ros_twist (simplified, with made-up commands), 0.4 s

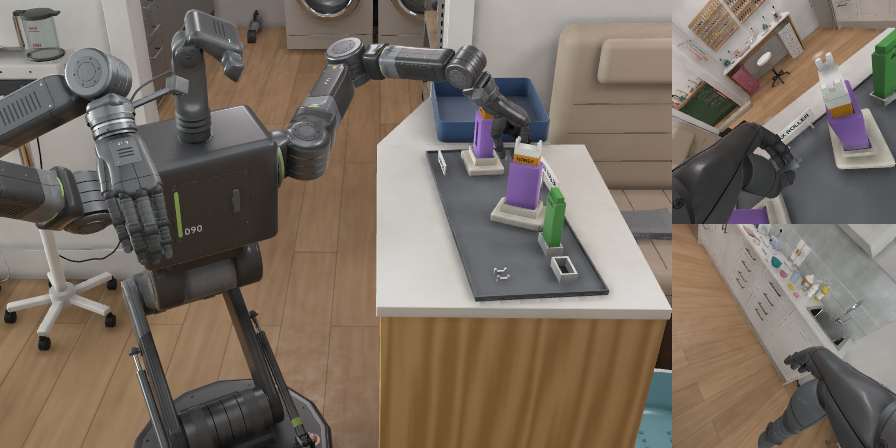R 429 -175 307, 0 0 -100, 100 0 0, 96, tips 15 -12 123, 21 106 124, 4 106 125, -13 107 122, -28 104 102. L 150 674 105, 0 0 -100, -48 -88 0, 8, tips 15 -36 124, 23 -59 125, 6 -59 125, -10 -41 57, -22 -41 51. Base. Camera 1357 -330 862, -77 37 -52, 44 90 -3

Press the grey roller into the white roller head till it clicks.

right_twist: {linear: {x: 0.000, y: 0.000, z: 0.000}, angular: {x: 0.00, y: 0.00, z: 0.00}}
right_gripper: {position: 0.096}
right_thumb: {thumb_x: 0.000, thumb_y: 0.000, thumb_z: 0.000}
right_index: {index_x: 0.000, index_y: 0.000, index_z: 0.000}
right_middle: {middle_x: 0.000, middle_y: 0.000, middle_z: 0.000}
right_ring: {ring_x: 0.000, ring_y: 0.000, ring_z: 0.000}
right_little: {little_x: 0.000, little_y: 0.000, little_z: 0.000}
left_twist: {linear: {x: 0.102, y: -0.039, z: 0.198}, angular: {x: -0.03, y: -0.12, z: 1.03}}
left_gripper: {position: 0.000}
left_thumb: {thumb_x: 0.000, thumb_y: 0.000, thumb_z: 0.000}
left_index: {index_x: 0.000, index_y: 0.000, index_z: 0.000}
left_middle: {middle_x: 0.000, middle_y: 0.000, middle_z: 0.000}
left_ring: {ring_x: 0.000, ring_y: 0.000, ring_z: 0.000}
left_little: {little_x: 0.000, little_y: 0.000, little_z: 0.000}
cmd_vel: {linear: {x: 0.000, y: 0.000}, angular: {z: 0.000}}
